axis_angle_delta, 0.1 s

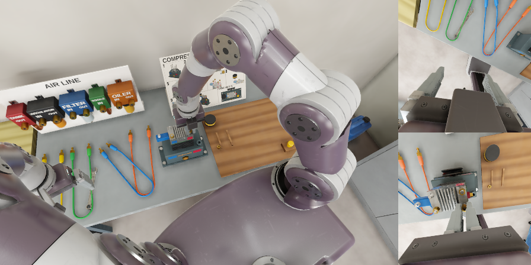R 410 -80 218, -1 -1 -100, -23 -97 1, 12. L 352 316 321, 0 0 -100, 0 -100 0, 94. Base. Camera 63 97 906, 41 -25 -88, -52 -85 0

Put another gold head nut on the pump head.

right position: 0.0 0.0 -0.2; rotation: 0.00 -0.01 -1.00 14.9; gripper: 0.0
left position: 0.1 0.0 0.0
base: 0.0 0.0 0.0
